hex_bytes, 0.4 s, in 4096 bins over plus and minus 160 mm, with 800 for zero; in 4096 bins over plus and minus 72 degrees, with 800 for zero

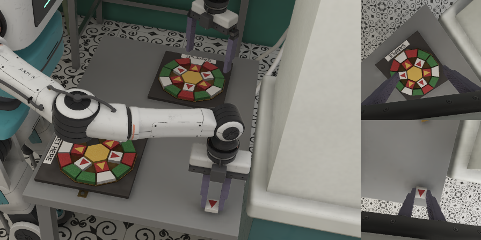R 155 1013 820, 1 100 0, 99 0 -15, 30. L 155 948 1304, 0 100 0, 76 0 -65, 128. Base. Camera 1896, 5 68 73, 100 -8 0

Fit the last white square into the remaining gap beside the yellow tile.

94851F6C38007F6AF4D80800800800800800800005800800800
